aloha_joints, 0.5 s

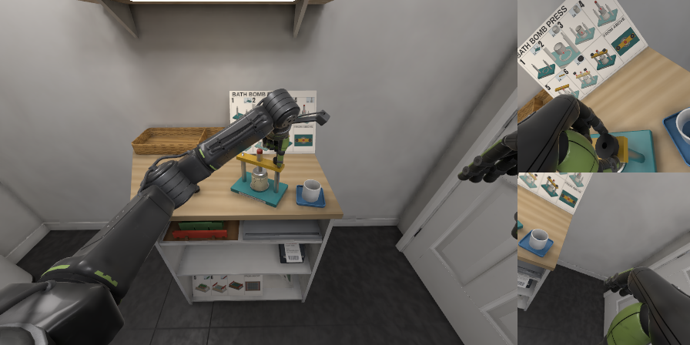R joints 119 61 -73 121 -88 101 -120, 390 -233 303, 0 0 -100, 100 0 0, 96, tips 15 -12 123, 21 106 124, 4 106 125, -13 107 122, -28 104 102. L joints 80 19 -56 81 38 -102 59, 616 121 163, 0 0 -100, -96 -29 0, 18, tips 15 -23 124, 15 -67 125, 7 -44 65, -10 -42 58, -21 -40 53. Torso joints 360. Camera 106 26 494, 76 24 -60, 30 -95 0
[1.392, 0.332, -0.969, 1.409, 0.664, -1.780, 1.026, 0.18, 0.015, -0.023, 0.124, 0.015, -0.067, 0.125, 0.007, -0.044, 0.065, -0.010, -0.042, 0.058, -0.021, -0.040, 0.053, 2.082, 1.059, -1.274, 2.111, -1.536, 1.756, -2.096, 1.00, 0.015, -0.012, 0.123, 0.021, 0.106, 0.124, 0.004, 0.106, 0.125, -0.013, 0.107, 0.122, -0.028, 0.104, 0.102, 0.360]

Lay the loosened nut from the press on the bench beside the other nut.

[1.550, 0.245, -1.036, 1.250, 0.657, -1.970, 1.271, 0.02, 0.016, -0.033, 0.122, 0.016, -0.056, 0.122, 0.007, -0.045, 0.063, -0.010, -0.043, 0.056, -0.021, -0.041, 0.052, 2.079, 1.057, -1.268, 2.111, -1.536, 1.759, -2.094, 1.00, 0.015, -0.012, 0.123, 0.021, 0.106, 0.124, 0.004, 0.106, 0.125, -0.013, 0.107, 0.122, -0.028, 0.104, 0.102, 0.360]
